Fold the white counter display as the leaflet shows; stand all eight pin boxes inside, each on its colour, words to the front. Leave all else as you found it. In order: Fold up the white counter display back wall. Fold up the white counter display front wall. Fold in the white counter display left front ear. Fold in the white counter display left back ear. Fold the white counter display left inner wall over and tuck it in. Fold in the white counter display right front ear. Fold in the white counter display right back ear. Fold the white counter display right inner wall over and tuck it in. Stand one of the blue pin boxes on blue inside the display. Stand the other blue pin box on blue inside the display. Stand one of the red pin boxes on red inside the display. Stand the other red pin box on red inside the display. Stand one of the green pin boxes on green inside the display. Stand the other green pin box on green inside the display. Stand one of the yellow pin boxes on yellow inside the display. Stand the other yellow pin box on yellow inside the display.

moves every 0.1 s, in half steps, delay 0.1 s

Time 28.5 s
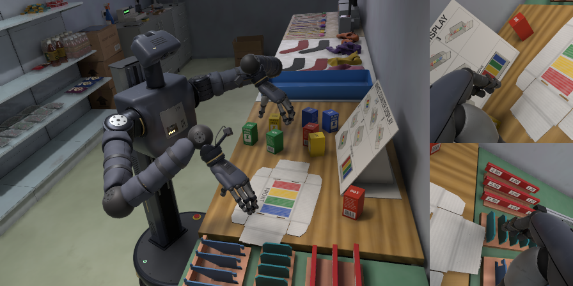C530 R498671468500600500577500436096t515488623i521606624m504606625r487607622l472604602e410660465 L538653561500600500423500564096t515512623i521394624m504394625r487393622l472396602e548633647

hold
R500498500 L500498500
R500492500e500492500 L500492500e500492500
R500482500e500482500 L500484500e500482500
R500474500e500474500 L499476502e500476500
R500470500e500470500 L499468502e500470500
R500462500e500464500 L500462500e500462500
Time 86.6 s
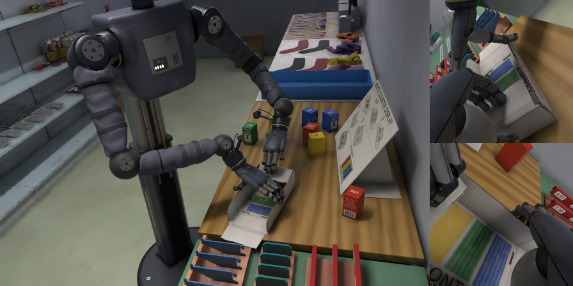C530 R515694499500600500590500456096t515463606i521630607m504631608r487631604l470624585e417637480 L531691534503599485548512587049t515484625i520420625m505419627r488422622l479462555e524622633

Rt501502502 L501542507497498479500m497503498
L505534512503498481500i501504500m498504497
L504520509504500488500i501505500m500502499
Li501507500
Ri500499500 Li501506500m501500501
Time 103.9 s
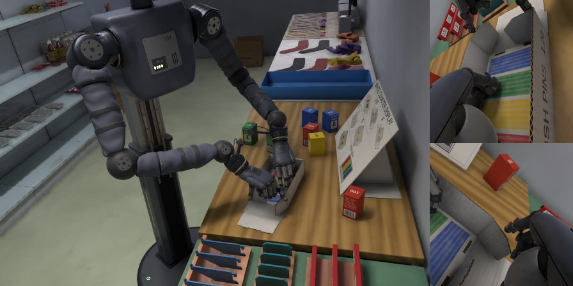C530 R521692492515599494591484463072t515487623i515606624m506543574r490540566l479539560e417635477 L538702532502600496497504600096t514513622i521394624m503397626r488393622l479462555e511632628

hold
R509504496
R510506494
hold
hold
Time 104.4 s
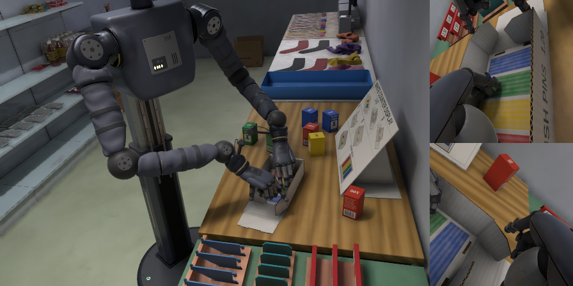C530 R522692492515599494591484463072t515487623i515606624m506543574r490540566l479539560e418635477 L538702532501600496497504600096t514513622i521394624m503397626r488393622l479462555e511632628

hold
R499510488508502520500t500513502i500493502
R491516482513498536500t500517501i500488502
R478512495511474532500t500515497i500489501
R466508514507448522500t500511491i500488495
R478506529503434515500t501512484i500502500
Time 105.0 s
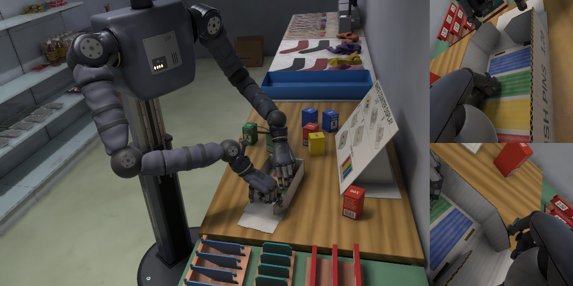C530 R519694491497600500595503470051t515504624i515595626m506543574r490540566l479539560e422631472 L538702532501600496497504600096t515513622i521394624m503397626r488393622l479462555e511632628

R507504539503430513500i500505501
R538504540500430509500t500507501i501485495m500500499r500500499l500500499
R560506533500436504500t500512506i503467489m500500497r500500497l501500497
R563506516502448501500t502522501i505461483m500500497
R555502499502458501500t503524494m500500497r500500497l501501497
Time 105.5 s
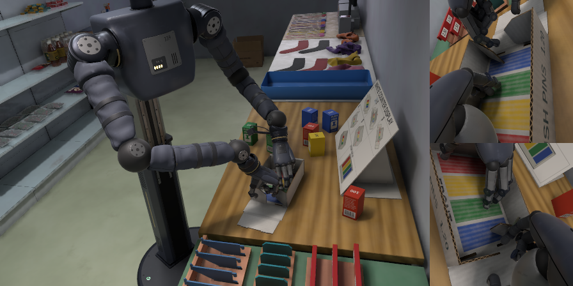C530 R523695501489599495593512536018t516522615i517568617m506543572r490540564l479539558e438620467 L538702532501600496497504600096t514513622i521394624m503397626r488393622l479462555e511632628

R526492484502470501500t499489498i498516498m500500502r500500502l500500502e533474497
R494482472500478500500t499480495i497526496m500500502r500500502l500500502e497478474
R468472452500480500500t498482495i496529494m500500502e467480454
R457466440502480501500t499493495i498517492m500500501r500500501l500500501e456478446
R470478449504484497500i500503500m500500501
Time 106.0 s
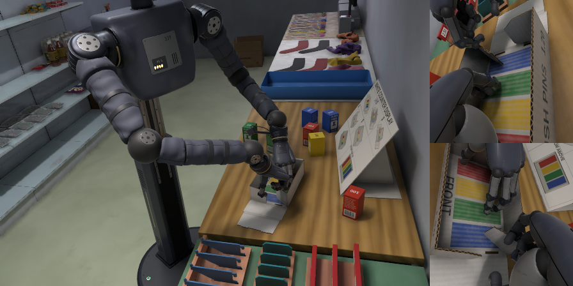C530 R523689494491599492580512558030t516518608i516582605m506543573r490540565l479539559e436613459 L538702532501600496497504600096t515513622i521394624m503397626r488393622l479462555e511632628

R485498463507490495500t500499499i500494503
R482518455515486488500
R473536435521480481500
R471558429520482479500i500498501
R478574442518484482500
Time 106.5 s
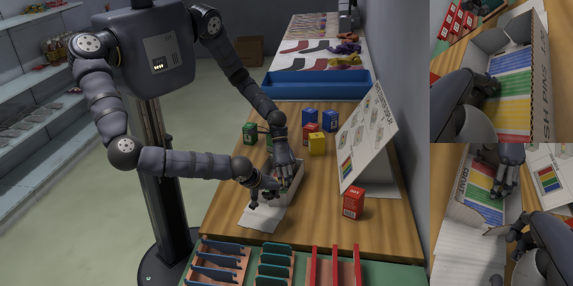C530 R516690482501600501572498569030t516516607i516579607m506543574r490540566l479539559e427616456 L538702532501600496497504600096t515513622i521394624m503397626r488393622l479462555e511632628

R489562468512490490500
R501538489
hold
hold
R504504497
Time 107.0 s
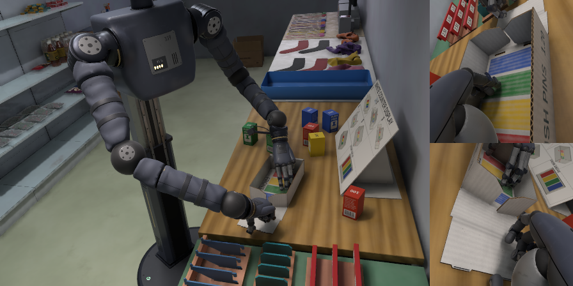C530 R513703474509599511566486574029t516516607i516578608m506543574r490540566l479539559e427622463 L538702532501600496497504600096t515513622i521394624m503397626r488393622l479462555e511632628

hold
R505506498499498502500
R505516498496498504500
R506526501492500507500
R507526504491502509500
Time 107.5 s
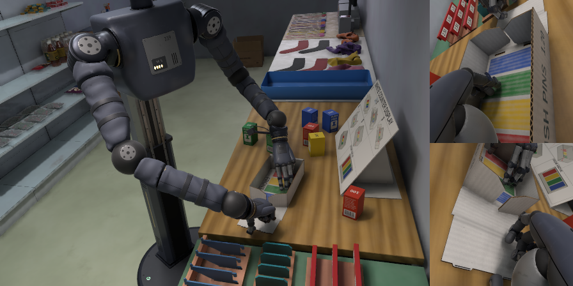C530 R512705474507599508566489574029t516516607i516578608m506543574r490540566l479539559e429622464 L538702532501600496497504600096t515513622i521394624m503397626r488393622l479462555e511632628

R507522504491500509500
R509514505495500506500
R509512509499500502500 L501530503
R507508508508500493500
R504502504516500486500i499503501 L499532502
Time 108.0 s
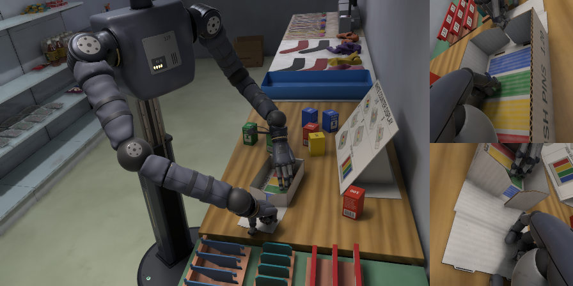C530 R514707476504600503567495574029t516516607i516576607m506543574r490540566l479539559e431622465 L538702532502600496497504600096t514512622i521394624m503397626r488393622l479462555e511632628

R503498504521500486500 L500532500
R504494504519500485500
R506490505512500490500 L499532502
R509484509t502501500i500499500
R510478512e492492485 L499532506
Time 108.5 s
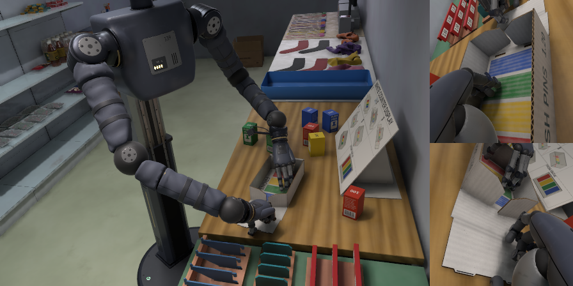C530 R514704476515598515565478573031t514514608i516579608m506543574r490540566l479539559e427625466 L538702531502600496497504600096t514513622i521394624m502400626r488393622l479462555e510632627

R512474515t502503499
R516470522t503503498
R518468531t503504498
R524472541 L501532507
R525478544t503505498 L502532510
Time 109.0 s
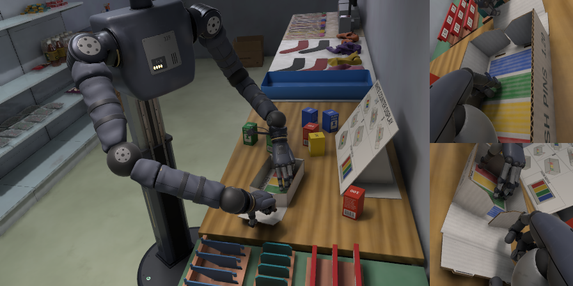C530 R515695479515598515565479573032t515514607i516578608m506543574r490540566l479539559e425622461 L538702531502600496497504600096t514513622i521394624m502401626r488393622l479462555e510632627

R511492519504498502500 L504532511
R496510482501498503500 L504532511
R486530461498500504500 L504532511
R485544459t499498501
R491548478
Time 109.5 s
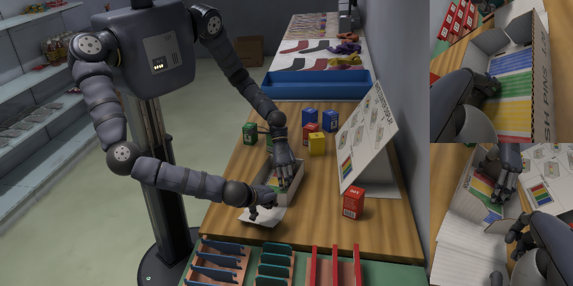C530 R515695478513598514565481573026t518519606i516578608m506543574r490540566l479539559e425621461 L538702532501600496497504600096t515511623i521394624m503398626r488393622l479462555e510632627

R505544498t498498501
R517526520503500499500
R522506531504500496500
R523490534508502493500
R521482533511500492500e497504501
